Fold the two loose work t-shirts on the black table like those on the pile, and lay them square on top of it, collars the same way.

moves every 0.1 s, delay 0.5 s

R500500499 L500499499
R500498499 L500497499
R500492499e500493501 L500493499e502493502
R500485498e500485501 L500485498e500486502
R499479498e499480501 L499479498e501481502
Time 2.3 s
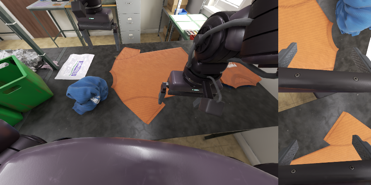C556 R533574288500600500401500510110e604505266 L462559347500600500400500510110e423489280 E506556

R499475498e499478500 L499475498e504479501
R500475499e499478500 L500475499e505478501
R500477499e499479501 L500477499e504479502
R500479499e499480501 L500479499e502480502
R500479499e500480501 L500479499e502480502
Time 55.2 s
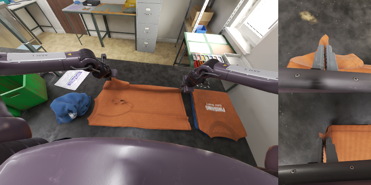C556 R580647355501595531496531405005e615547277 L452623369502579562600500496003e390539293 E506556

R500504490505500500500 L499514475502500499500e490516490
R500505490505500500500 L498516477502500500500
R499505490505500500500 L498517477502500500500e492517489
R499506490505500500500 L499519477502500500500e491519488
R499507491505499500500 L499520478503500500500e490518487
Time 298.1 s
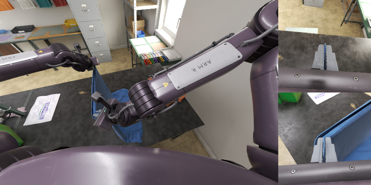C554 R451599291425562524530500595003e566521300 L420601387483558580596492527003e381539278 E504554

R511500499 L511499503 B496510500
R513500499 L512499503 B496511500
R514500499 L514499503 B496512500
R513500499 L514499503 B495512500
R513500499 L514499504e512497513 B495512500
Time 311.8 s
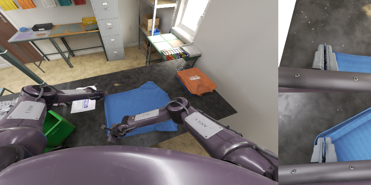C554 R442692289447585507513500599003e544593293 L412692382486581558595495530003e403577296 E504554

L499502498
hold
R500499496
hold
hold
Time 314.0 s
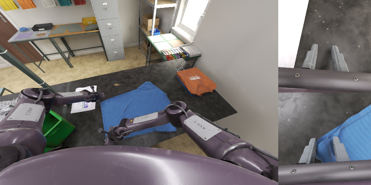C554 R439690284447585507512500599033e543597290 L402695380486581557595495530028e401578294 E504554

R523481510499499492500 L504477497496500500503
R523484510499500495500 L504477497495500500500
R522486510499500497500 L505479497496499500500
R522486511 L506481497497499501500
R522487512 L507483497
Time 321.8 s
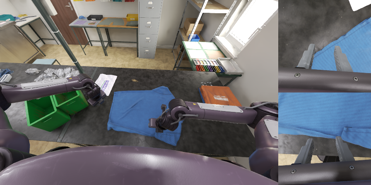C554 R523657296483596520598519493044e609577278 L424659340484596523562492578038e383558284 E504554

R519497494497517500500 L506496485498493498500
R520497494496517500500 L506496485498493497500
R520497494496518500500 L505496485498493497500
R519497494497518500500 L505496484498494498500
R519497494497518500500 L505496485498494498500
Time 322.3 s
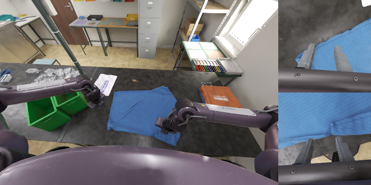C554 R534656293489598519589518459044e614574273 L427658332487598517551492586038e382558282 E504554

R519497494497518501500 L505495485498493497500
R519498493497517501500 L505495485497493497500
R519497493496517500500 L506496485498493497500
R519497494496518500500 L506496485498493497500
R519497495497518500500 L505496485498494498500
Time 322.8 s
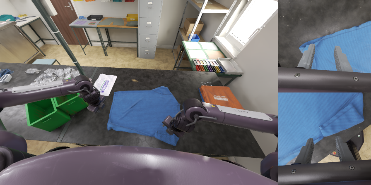C554 R545654291495599515570514430044e620571266 L430656325489599512539493592038e380558280 E504554

R518497494497517500500 L505496486498494498500
R518497494497516500500 L505496486498494498500
R516498494497515500500 L504496487498494498500
R514498495497513500500 L504497488498495498500
R513498495498512500500 L504498489499496498500
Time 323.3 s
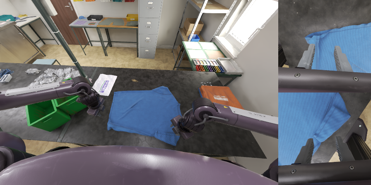C554 R555653288498600510542509410044e624567258 L433654317494600507526495596038e379558277 E504554

R512498496498511500500 L503498491499496498500
R510498496498510500500 L502497492499496498500
R509498496498509500500 L502497492499496499500
R507498497499507500500 L502498493499497499500
R506499497499505500500 L502499494499498499500
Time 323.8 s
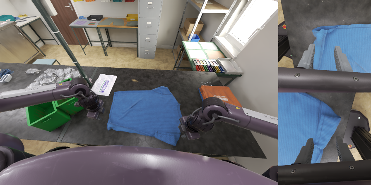C554 R564652285500600504514504401044e627563251 L435652310497600502515498599038e377558275 E504554

R503499498499503500500
hold
R500500499
hold
hold
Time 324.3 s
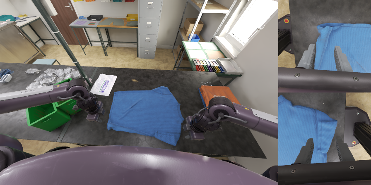C554 R570651284500600501495501400044e629561246 L437651306500600501508499600038e376557273 E504554

hold
R499499499
L499500499
hold
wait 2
R500502498 L500501498
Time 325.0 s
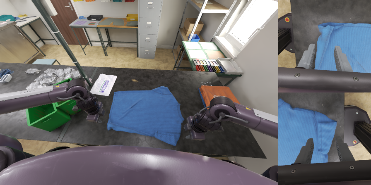C554 R571651284500600500493500400044e629560245 L437651306500600500507500600038e376557273 E504554

R500507498e500506501 L500506498e500505501
R500514499e500512502 L500514499e500512502
R499520499e500518503 L500521500e501518503
R499522500e500521502 L500522500e500520502
R500519499e500519501 L500518499e500518501
R500517499e501517501 L500517498e500517501
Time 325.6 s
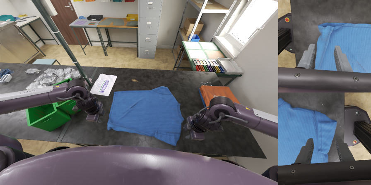C554 R571651284500600500493500400044e629561246 L437651306500600500507500600038e376557273 E504554

R500517499e500518501 L499517498e500518501
R500517498e500518500 L499516499e500518501
R500515499e500516501 L500515499e500516501
R500514500e500515501 L500515499e500515502
R500514499e500515501 L500514500e500515502
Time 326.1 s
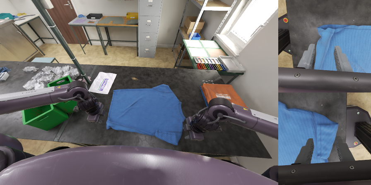C554 R570653283500600500493500400044e629561246 L437653306500600500507500600038e376557273 E504554

R500514499e500516501 L500514500e500516502
R500516499e500517501 L500516499e500518501
R500515499e501516501 L500514498e500516501
R500509499e500515500 L500509499e499514500
Le500507501
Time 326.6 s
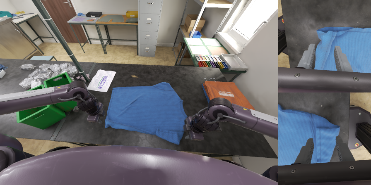C554 R570653284500600500493500400044e629561246 L437653306500600500507500600038e376558273 E504554

hold
L500499499
hold
hold
R497507500500500500497 L503507501500500500503
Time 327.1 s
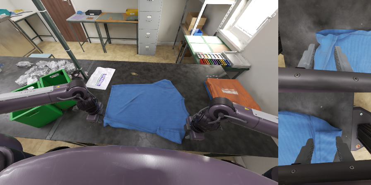C554 R570651284500600500493500400044e629560246 L437651306500600500507500600038e376557273 E504554

R493514501500500500494 L507514503
R491518502 L509518503
R492518502501500500491 L509518504
R492517501 L508517504
R492515500e496507511 L508514503
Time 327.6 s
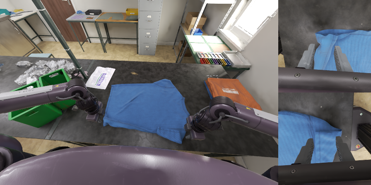C554 R570651284500600500493500400044e629560246 L437651306500600500507500600038e376556273 E504554

R496509500e497503508 L504509500
L501503500
hold
hold
R499505499 L498504500
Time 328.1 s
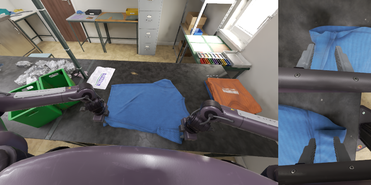C554 R565661285500600500493500400035e627566252 L442661308500600500507500600041e381561281 E504554

R499511499 L495510501
R499514499 L494513502
R499514499 L494513502
R499514499499500500500 L495512502501500500500
R499512499 L496511501
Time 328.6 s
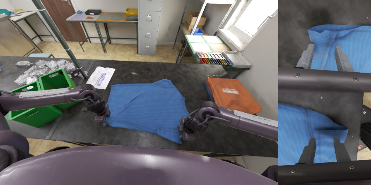C554 R565662285500600501493501400035e626566253 L442662309500600500507500600041e381562281 E504554

R500507499 L497506501
hold
hold
hold
L500500499500500500490
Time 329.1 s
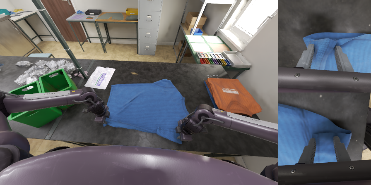C554 R565670285500600499493499400035e625570255 L439670310500600500507500600041e382564280 E504554

L500500499500500500490
L500500499500500500490
hold
hold
L500499499500500500490
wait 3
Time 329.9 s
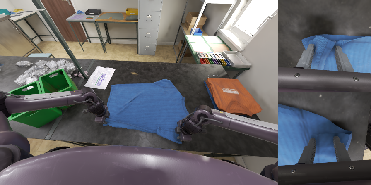C554 R565671285500600499493499400035e625570255 L439670310500600500507500600041e382564280 E504554

L500500499500500500506
L500500499500500500503
hold
L500499499500500500490
L500499499500500500490
L500499499501500500490
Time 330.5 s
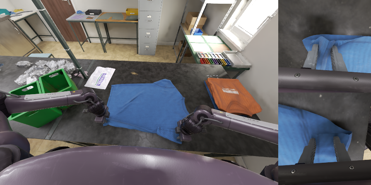C554 R565671285500600499493499400035e625570255 L439670310500600500507500600025e382564280 E504554

L500500499501500500490
L500500499500500500490
L500500499500500500492
hold
hold
L500499499
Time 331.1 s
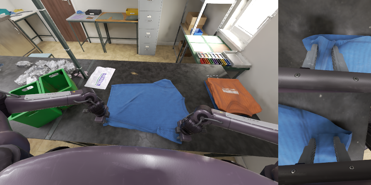C554 R565671285500600499493499400035e625570255 L439670310500600501507499600028e381564280 E504554

hold
L500499499500500500494
L500499499500500500494
hold
hold
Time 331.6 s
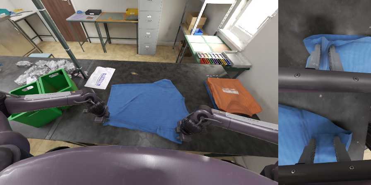C554 R565671285500600499493499400035e625570255 L439671310500600501507499600012e381564280 E504554

hold
L500500499500500500490
hold
hold
hold
hold
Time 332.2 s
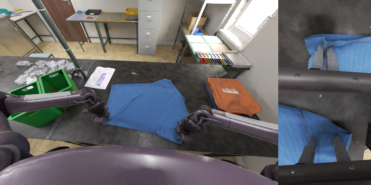C554 R565671285500600499493499400035e625570255 L439670310500600501507499600005e381564280 E504554

hold
hold
R500500499
R500501499
R500502499
hold
R500501499
R500502499
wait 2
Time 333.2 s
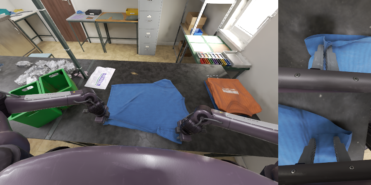C554 R565671285500600499493499400035e625570255 L439670310500600500507500600004e382564280 E504554

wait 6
R500502499500500501494
hold
R500501499500500500500
hold
hold
hold
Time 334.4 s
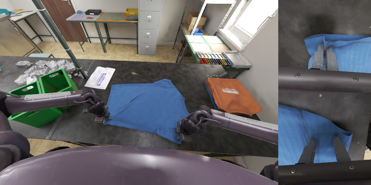C554 R565672285500600500493500400035e625570255 L439670310500600500507500600004e382564281 E504554

R500501499500500500495
R500502499
hold
hold
R500501499500500500495
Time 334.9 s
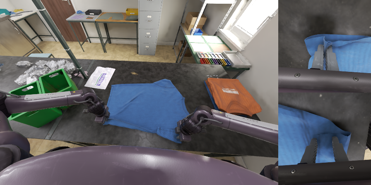C554 R565672285500600500493500400029e625570254 L439670310500600500507500600004e382564281 E504554

hold
hold
R500502498
R500502498500500500495
hold
hold
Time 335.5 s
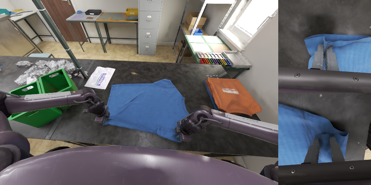C554 R565672285500600500493500400020e625570255 L439670310500600500507500600004e382564281 E504554

R500501499
R500501499500500500495
hold
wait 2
R500502499500500500494
R500502499500500500494
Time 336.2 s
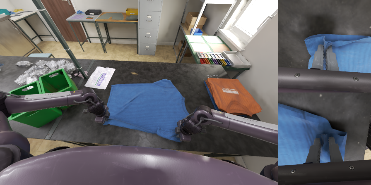C554 R565672285500600500493500400016e625570255 L439670310500600500507500600004e382564281 E504554

hold
hold
R500501499
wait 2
R500502499
hold
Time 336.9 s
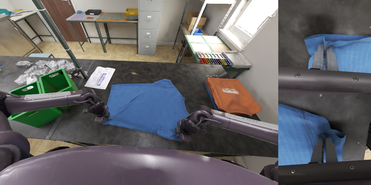C554 R565672285500600500493500400004e625570255 L439670310500600500507500600004e382564281 E504554

hold
R500501499
hold
hold
R500502499
hold
hold
hold
R500501499
hold
hold
R500502499
hold
R500501499
hold
hold
R500502499
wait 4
R500501499
hold
hold
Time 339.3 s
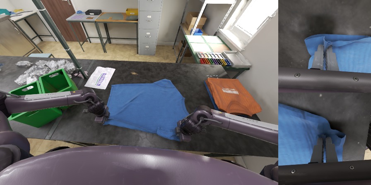C554 R565672285500600500493500400004e625570255 L439670310500600500507500600004e382564281 E504554

R500502499
hold
hold
hold
R500501499
hold
R500502499
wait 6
R500501499
hold
R500502499
hold
hold
hold
hold
hold
R500498500 L500498500
R500495502 L500497500
R500492504 L500496501
R500490505 L500495501
R499489505 L500495501
R499489504 L500495501
R499489505 L500495501
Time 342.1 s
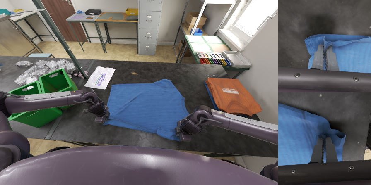C554 R565671285500600500493500400004e625570255 L439670311500600500507500600004e382564281 E504554

R500489505 L500495501
R500491504 L500496500
R500493503 L500497500499500500500
R499495501
hold
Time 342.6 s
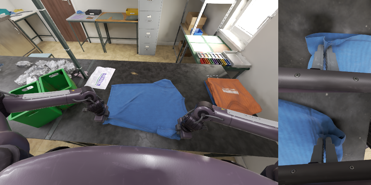C554 R564666288500600500493500400004e625569255 L439668311500600500507500600004e381563280 E504554

R500500499
hold
hold
hold
hold
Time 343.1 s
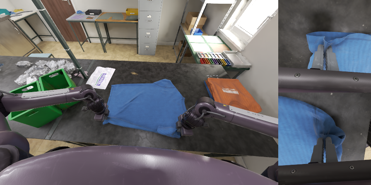C554 R564662290500600500493500400004e625568256 L439666312500600500507500600004e381563281 E504554

R500495501 L500498500
R500491504 L500497501
R499488507 L500496501
R499486508 L500496502499500500500
R499484510 L500496502
R498483513e498492511 L500495503499500500500
R498483515e497489514 L499495504498500500500
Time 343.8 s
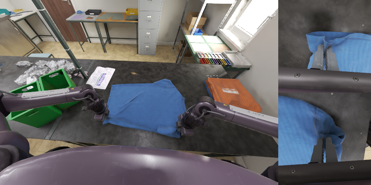C554 R564661291500600500493500400004e625568256 L439666312500600500507500600004e381563281 E504554

R499484517e496488515 L499495504
R499487519499501500500e494490517 L499496503499500500500
R498490521e492490519 L500496503498500500500
R497492522498500500500e491489521 L500497503
R497492524e489489522 L500497503498500500500
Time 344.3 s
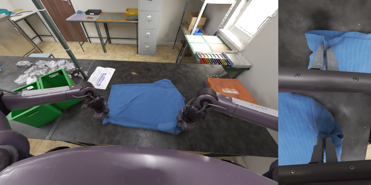C554 R564653297500600500493500400004e624566260 L439664314500600498507502600004e382562281 E504554

R498493525498500500500e488487522 L500498503
R498494525498500500500e487489521 L500498503499500500500
R498494525498500500500e485488522 L499499503499500500500
R498496523498500501500 L499499503498500500500
R498499523e485489519 L500500503e502501504
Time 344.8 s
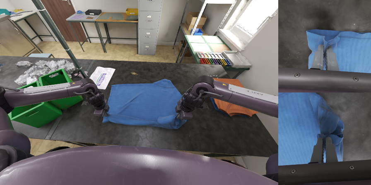C554 R563647309500600497492497400004e621559269 L439662316500600494507506600004e383562283 E504554

R498502522499500500500e483487520 L500500503499500501500e506499508
R499506521499500500500e481490519 L500501502498500501500
R499511520499500500500 L500501503498500500500
R499515520499500500500 L500502503
R499518519499500500500 L500503502499500500500
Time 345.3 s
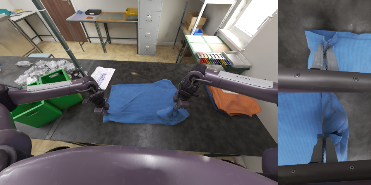C554 R561645324499600493492493401004e613552281 L439662319500600491507509599004e385561285 E504554

R499518519 L500503502498500500500
R500518519499500500500 L500504502498500500500
R500517518 L500505503
R500517517 L500505503499500500500
R500516515 L500504502498500500500
